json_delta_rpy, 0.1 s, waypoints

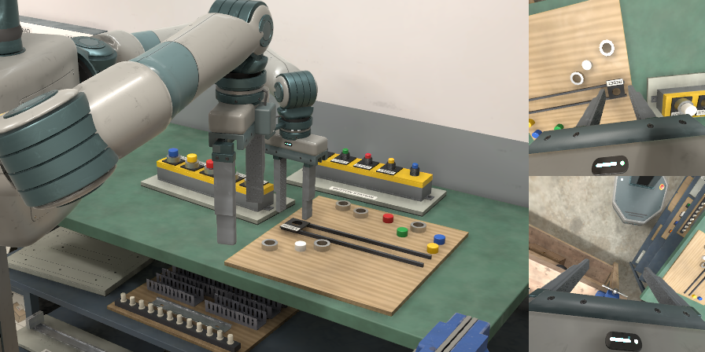R 495 -165 311, 0 0 -100, 0 100 0, 128. L 439 411 56, 0 0 -100, -94 35 0, 53. Base. Camera 807 -1221 820, -24 89 -38, 97 25 0

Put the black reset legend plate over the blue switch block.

{"right": {"position": {"x": -0.2, "y": -0.2, "z": 0.3}, "rotation": {"roll": 0.1, "pitch": -0.1, "yaw": 0.0}}, "left": {"position": {"x": 0.3, "y": -0.2, "z": -8.2}, "rotation": {"roll": -0.1, "pitch": -0.2, "yaw": 0.0}, "grip": 0.41}, "base": {"forward": 0.0, "left": -0.1, "turn_left": 0.0}}
